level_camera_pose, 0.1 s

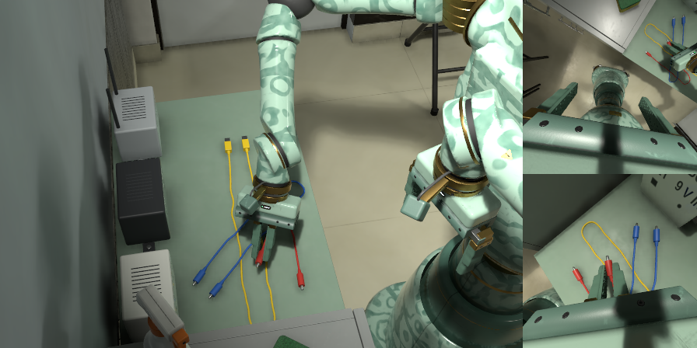R -1 1054 635, -13 87 -48, -96 1 28, 11. L 239 742 480, 0 100 0, -46 0 89, 110. Base. Camera 1893, 0 79 62, 100 0 0
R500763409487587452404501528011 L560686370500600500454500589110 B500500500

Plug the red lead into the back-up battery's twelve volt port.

R494762413479587455410501545000
